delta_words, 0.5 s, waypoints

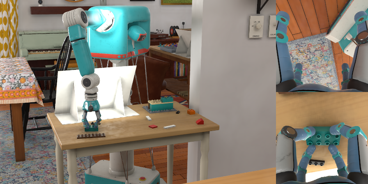R -221 572 1735, 0 100 0, -77 -1 64, 38, tips 0 -25 122, 27 0 122, 0 27 122, -27 0 122. L -78 863 2734, 5 100 -6, 78 -8 -62, 126, tips 0 73 123, 73 0 123, 0 -73 123, -73 0 123. Base. Camera 1339, 0 23 97, 100 0 0

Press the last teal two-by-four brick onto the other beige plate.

R up 26 tipaway 0 close 15t500523488i467500481m500467481r534500480 L right 0 tipaway 0 B500500500
